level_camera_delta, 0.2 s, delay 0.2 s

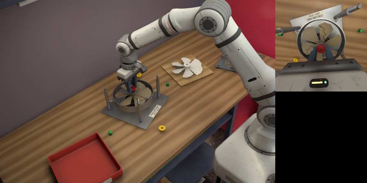R -102 831 960, 0 100 0, -64 0 -77, 28. Camera 941, -6 66 74, 100 9 0

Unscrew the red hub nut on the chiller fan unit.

R500499500500500500510
